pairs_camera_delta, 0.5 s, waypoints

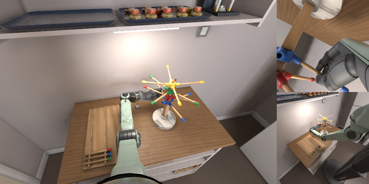R 160 -10 889, 83 -51 -24, 45 35 82, 5, tips 19 41 148, 31 65 150, 8 66 149, -13 52 67. Base. Head -11 43. Camera 821, 0 -73 -68

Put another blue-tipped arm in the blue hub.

position x=+2 y=+6 z=-4 grip=-5 thumb thumb_x=+2 thumb_y=+12 thumb_z=-4 index index_x=-1 index_y=-7 index_z=-3 middle middle_x=+0 middle_y=-4 middle_z=-2 ring ring_x=+0 ring_y=+0 ring_z=+0 | base forward=+0 left=+0 turn_left=+0.0
